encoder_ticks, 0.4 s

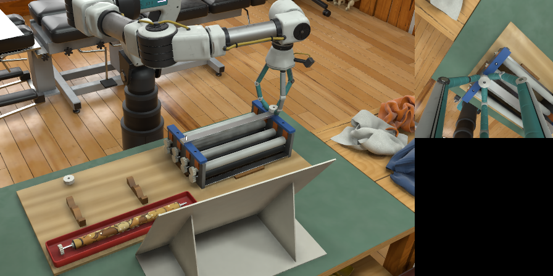R joints 102 -4 -86 72 -87 95 -23, 501 208 127, 0 0 -100, 15 -99 0, 22, tips 0 -16 199, 17 8 199, -14 10 199. Torso joints 247. Base. Camera 1524 -677 958, -69 44 -58, 51 86 4
3211,2005,1074,2862,1055,3131,1787,22,0,-16,199,17,8,199,-14,10,199,247,0,0,2048

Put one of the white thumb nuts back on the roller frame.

3217,2007,1065,2865,1065,3128,2441,7,-1,6,191,-18,-2,185,16,-11,184,247,0,0,2048
